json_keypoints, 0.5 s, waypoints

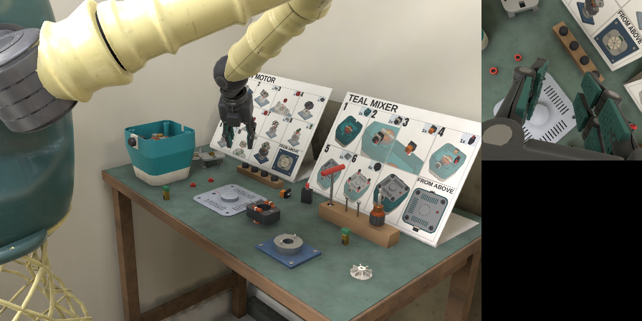R 672 -6 963, 39 32 -86, 64 -77 0, 45. Camera -146 -1010 1383, 59 73 -35, 78 -63 0
{"arm": {"points": [625.3, -44.4, 1066.1, 651.1, 19.3, 962.5, 692.5, -30.4, 962.5]}}

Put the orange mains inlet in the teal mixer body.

{"arm": {"points": [672.3, -135.2, 969.6, 740.8, -79.3, 882.2, 760.8, -140.8, 882.5]}}
